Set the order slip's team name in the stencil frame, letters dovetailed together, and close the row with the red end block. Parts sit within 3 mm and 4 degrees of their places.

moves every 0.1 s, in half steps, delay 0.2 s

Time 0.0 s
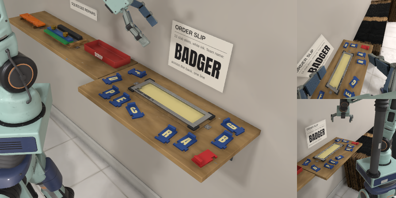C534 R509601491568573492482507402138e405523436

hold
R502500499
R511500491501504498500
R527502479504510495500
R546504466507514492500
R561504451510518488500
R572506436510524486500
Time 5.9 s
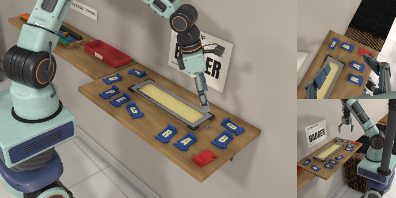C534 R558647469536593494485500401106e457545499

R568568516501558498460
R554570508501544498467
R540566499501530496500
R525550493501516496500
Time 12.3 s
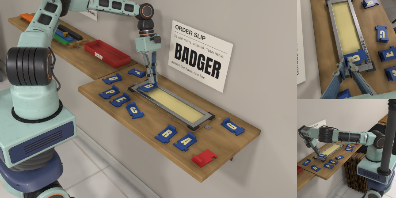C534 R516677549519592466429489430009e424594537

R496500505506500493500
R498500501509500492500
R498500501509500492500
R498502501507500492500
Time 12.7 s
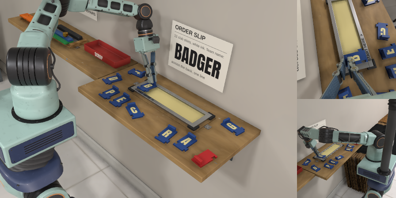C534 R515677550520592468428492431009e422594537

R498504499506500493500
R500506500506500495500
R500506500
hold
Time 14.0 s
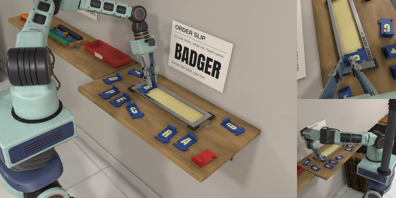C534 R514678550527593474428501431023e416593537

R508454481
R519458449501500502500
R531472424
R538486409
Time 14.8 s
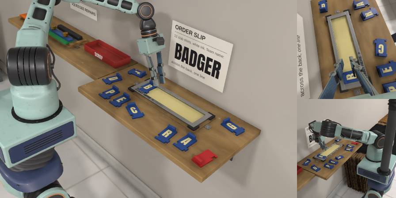C534 R522669530526593475428501431024e420582534

R539500405500500500500
R540500403499500502500
R538500403499500502500
R538502403501500502500
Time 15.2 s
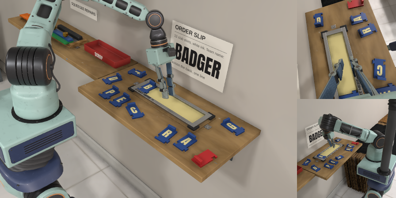C534 R531669509524594476428501431024e430576531

R540502403
R540502403
R535504410500502500500
R531510424
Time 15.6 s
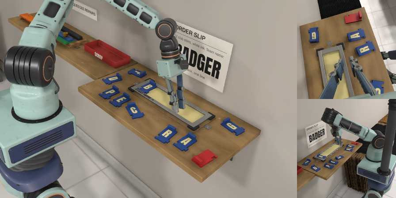C534 R539669488523595477428500431024e444570526

R526516441500500500500
R518522460
R511520478500500500500
hold
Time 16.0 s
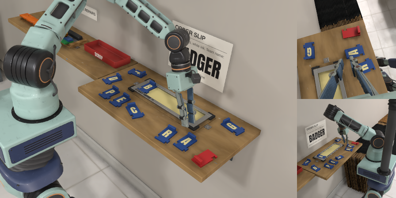C534 R546671471522595477427500432024e457569520

hold
hold
R502512499
R506524495
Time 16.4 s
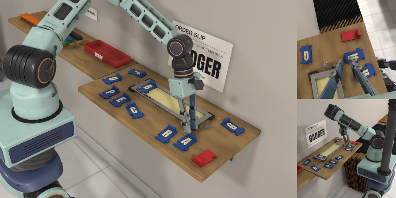C534 R547674468522595477427500431024e460569519

R506528495
R504522495
R503514497
R502508499
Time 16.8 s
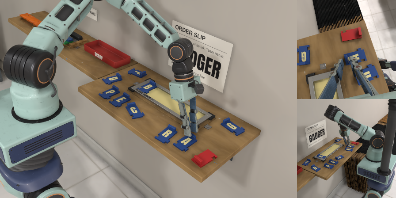C534 R548678467522595477427500432024e463571519

hold
hold
R500500500500500500476
hold
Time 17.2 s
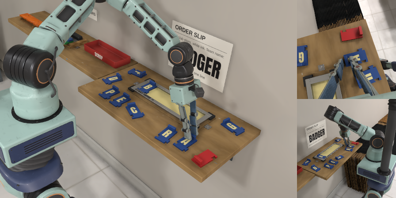C534 R548680467522595477427500432024e464572519

hold
hold
hold
hold
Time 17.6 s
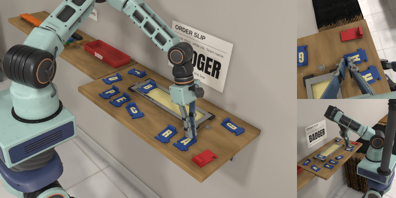C534 R548680466522595477427500432009e464572519

hold
hold
R500476500
R498454506
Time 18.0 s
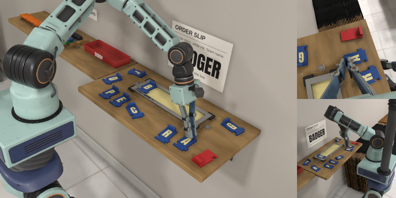C534 R548680467522595477427500432009e464572519

R488452534499500502500
R478462565497500503500
R471476587
R469488595497500503500
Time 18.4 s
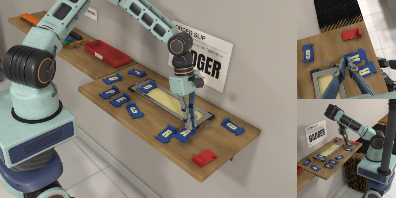C534 R547672471521595477427500431009e460570520

R469498595497500503500
R468500599497500503500
R466502598497500503500
R466500598497500503500
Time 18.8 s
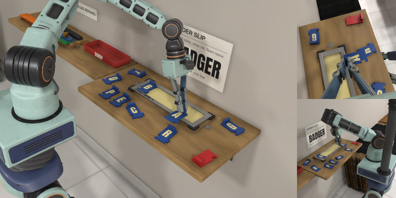C534 R540669492519595474427496431009e447573527

R468500599
R468500599499498504500
R468502599499498504500
R469506595499500504500
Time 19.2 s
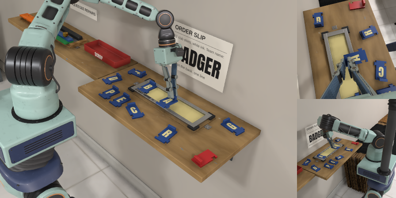C534 R533669514518594472427493432009e436579532

R473510582499500504500
R477516568
R484524547499500502500
R490526526
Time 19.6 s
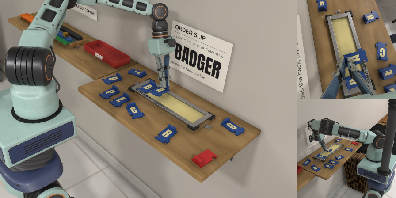C534 R527671533515594470428490431009e432585534

R499516510
hold
hold
hold
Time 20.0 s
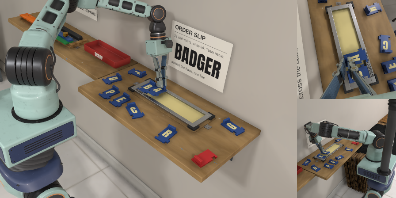C534 R525675539515594470428489432009e432589536

R494508507
R490514514500498500500
R490512518
R495508517
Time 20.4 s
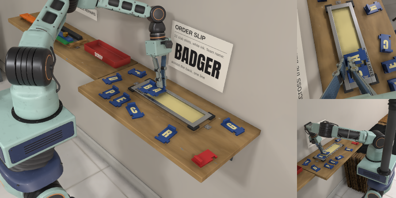C534 R524676540515594470428489431009e432589536

R497504511
R496500507502500499500
R496500505506500495500
R497500503509500492500
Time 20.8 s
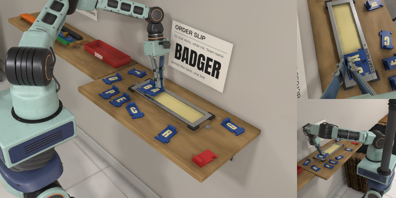C534 R523677542515594470428489431009e431591536

R498500501511500493500
R499502502509500492500
R499504502506500493500
R499508502506500495500
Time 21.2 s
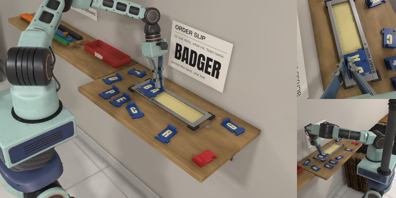C534 R522678542520595475428497431009e427589536

hold
hold
R499504502501500498515
hold
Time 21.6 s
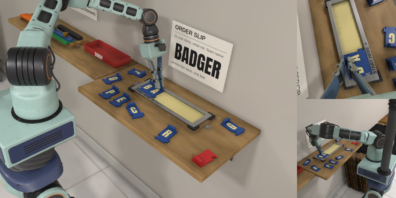C534 R522678542522595477428501431009e425588536

hold
hold
R502500501
R500480500499496502500
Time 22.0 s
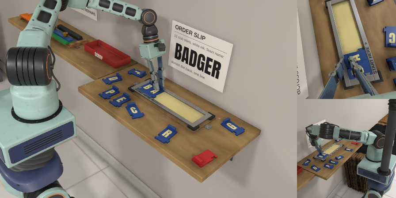C534 R522678542523595478428501431023e424588536

R499456502499488502500
R488452507502468501500
R476464510500446500500
R469480514500436500500
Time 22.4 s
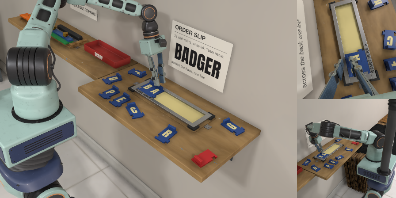C534 R522672543524595479433501426024e424585535

R469494514500432500500
R466500515500430500500
R466500515498430499500
R466500517498430501500
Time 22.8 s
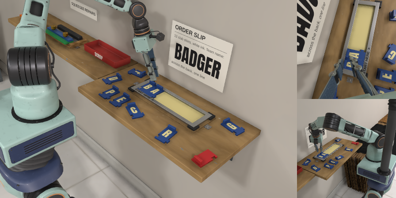C534 R515669545531595494475501403024e415572529

R466502515499430502500
R464502514500430500500
R464500514500430500500
R464500516499430502500
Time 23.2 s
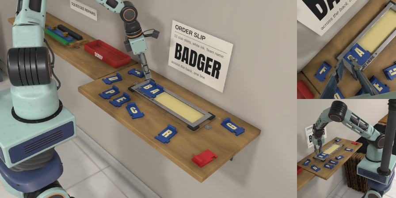C534 R508669549530595509527501404024e416557520

R466500515499430502500
R464500514499430502500
R464500514500428500500
R464502514500430500500
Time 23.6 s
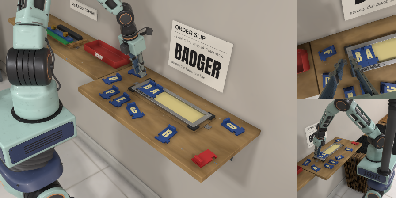C534 R500669552522595523572500430024e425545508

R464500514499430502500
R464500516501430502500
R464500514501430502500
R465502512500430500500
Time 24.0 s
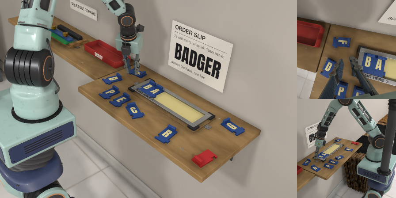C534 R493669556508595531597500476024e435540501

R464502514500432500500
R469508514499438502500
R474514511501446502500
R480520511502462501500
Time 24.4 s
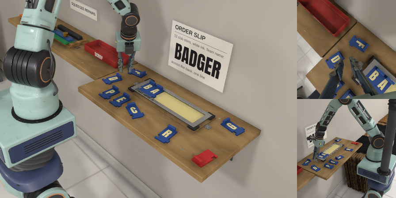C534 R485669559492595530596500527024e441540499

R486522511500474500500
R492516506500486500500
hold
hold
